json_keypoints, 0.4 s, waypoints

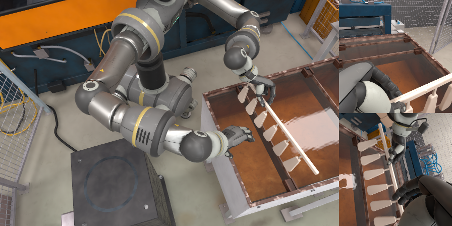R 652 -386 600, 44 6 -90, 15 98 14, 54, tips 13 6 105, 18 72 106, 3 73 105, -10 74 102, -23 75 92. L 679 -163 535, 41 -51 -75, -71 -70 9, 4, tips 12 -31 104, 15 -48 105, 5 -47 102, -8 -34 48, -18 -35 43. Camera 658 -675 1266, -31 39 -87, 86 50 -9
{"right": {"points": [599.6, -393.9, 707.9, 646.2, -422.6, 594.9, 657.3, -349.9, 605.4], "thumb": [12.8, 5.8, 104.6], "index": [17.6, 72.3, 105.6], "middle": [3.4, 73.1, 105.3], "ring": [-10.4, 73.5, 102.2], "little": [-23.2, 75.1, 91.5]}, "left": {"points": [630.5, -101.0, 625.9, 670.8, -171.3, 536.5, 688.1, -154.3, 534.3], "thumb": [12.0, -30.7, 103.7], "index": [15.4, -48.0, 105.3], "middle": [4.9, -47.3, 102.5], "ring": [-7.9, -34.4, 47.8], "little": [-17.8, -34.9, 42.8]}}

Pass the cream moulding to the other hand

{"right": {"points": [613.8, -407.7, 696.9, 661.0, -410.5, 580.4, 677.5, -343.9, 609.3], "thumb": [12.9, 5.5, 104.6], "index": [17.6, 72.4, 105.5], "middle": [3.4, 73.3, 105.3], "ring": [-10.5, 73.3, 102.2], "little": [-23.1, 75.5, 91.8]}, "left": {"points": [635.3, -128.9, 659.0, 661.9, -214.7, 578.8, 675.4, -201.7, 571.9], "thumb": [16.7, -58.0, 89.9], "index": [16.6, -30.6, 97.5], "middle": [4.7, -40.9, 99.4], "little": [-17.6, -34.1, 43.4]}}
